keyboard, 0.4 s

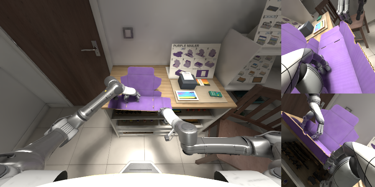R 140 619 310, -10 94 31, -31 -33 89, 26, tips 15 29 134, 25 72 135, 6 70 134, -12 73 131. L -65 633 456, 1 100 0, -96 0 -27, 59, tips 12 -13 134, 25 -88 135, 6 -88 135, -11 -89 131. Base. Head 0 50. Camera 1472, 0 76 64, 100 0 0

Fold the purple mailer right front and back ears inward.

R> d7 r7 w39 k5 q11 l2 middle 0 2 1 L> x2
